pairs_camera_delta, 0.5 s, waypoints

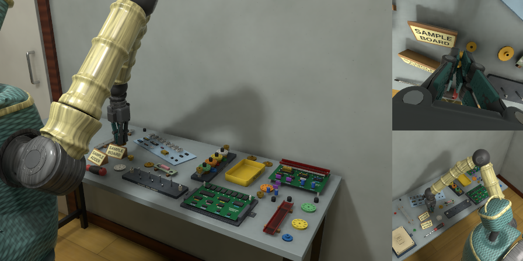R -314 36 1544, 0 92 39, 83 22 -52, 7. Base. Camera 715, 0 -93 -38

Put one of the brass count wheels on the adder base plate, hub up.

position x=+89 y=+66 z=-132 rotation rx=-0.3 ry=+0.0 rz=-0.2 grip=-7 | base forward=+0 left=+0 turn_left=+0.0
